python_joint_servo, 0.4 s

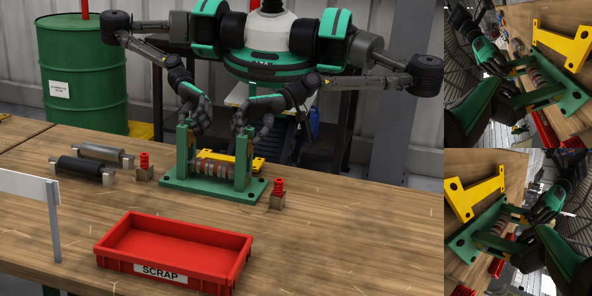R joints 101 63 -105 129 28 -27 -8, 523 -78 135, 86 2 -50, -2 100 0, 25, tips 16 29 124, 20 69 125, 4 69 125, -12 63 122, -28 65 109. L joints 82 64 -83 128 40 -30 -26, 524 81 138, 86 -3 -51, 4 100 0, 25, tips 16 -29 124, 23 -68 125, 5 -69 125, -13 -63 122, -28 -65 109. Torso joints 235. Base. Camera 1677 408 637, -87 -30 -40, -34 94 3
right.servo_j([1.770, 1.104, -1.825, 2.252, 0.496, -0.463, -0.142])
right.gripper.move(0.025)
right.move_thumb(0.016, 0.029, 0.124)
right.move_index(0.020, 0.069, 0.125)
right.move_middle(0.004, 0.069, 0.125)
right.move_ring(-0.012, 0.063, 0.122)
right.move_little(-0.028, 0.065, 0.109)
left.servo_j([1.428, 1.125, -1.450, 2.242, 0.698, -0.519, -0.448])
left.gripper.move(0.025)
left.move_thumb(0.016, -0.029, 0.124)
left.move_index(0.023, -0.068, 0.125)
left.move_middle(0.005, -0.069, 0.125)
left.move_ring(-0.013, -0.063, 0.122)
left.move_little(-0.028, -0.065, 0.109)
torso.move(0.235)
base.move(0.000, 0.000, 0.000)

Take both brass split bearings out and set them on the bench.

right.servo_j([2.009, 1.112, -1.825, 2.273, 0.862, -0.513, -0.315])
right.gripper.move(0.010)
right.move_thumb(0.019, 0.064, 0.108)
right.move_index(0.020, 0.047, 0.118)
right.move_middle(0.004, 0.056, 0.120)
right.move_little(-0.027, 0.065, 0.109)
left.servo_j([1.616, 1.131, -1.401, 2.257, 0.994, -0.621, -0.564])
left.gripper.move(0.010)
left.move_thumb(0.019, -0.064, 0.109)
left.move_index(0.021, -0.047, 0.118)
left.move_middle(0.005, -0.057, 0.121)
